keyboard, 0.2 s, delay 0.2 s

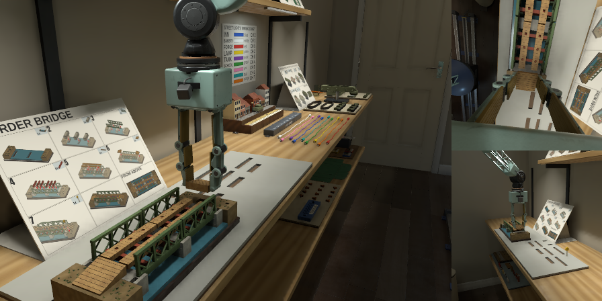R -56 297 784, 0 100 1, -89 0 45, 57. Camera 430, 0 29 96, 100 0 0

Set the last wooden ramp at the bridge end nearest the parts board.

> f5 x5
